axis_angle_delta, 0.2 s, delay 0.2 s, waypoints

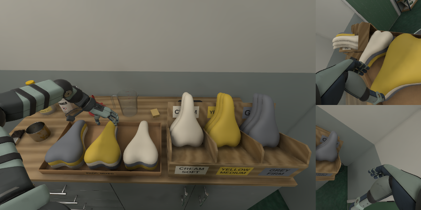R 446 -410 1341, 1 -1 -100, 91 -42 1, 81, tips 13 -10 103, 18 89 104, 3 90 105, -11 90 102. L 463 441 1024, 8 3 -100, -37 93 0, 71, tips 13 2 104, 18 -81 105, 3 -81 105, -10 -82 102. Base. Head 23 41. Camera 131 34 1548, 69 29 -66, 39 -92 0

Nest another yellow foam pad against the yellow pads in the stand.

right position: 0.0 -0.1 0.0; rotation: 0.63 0.12 0.76 0.1
left position: 0.0 0.0 -0.4; rotation: 0.85 0.05 0.53 0.4; thumb: 0.0 0.0 0.0; index: 0.0 0.0 0.0; middle: 0.0 0.0 0.0; ring: 0.0 0.0 0.0
base: 0.0 0.0 0.0
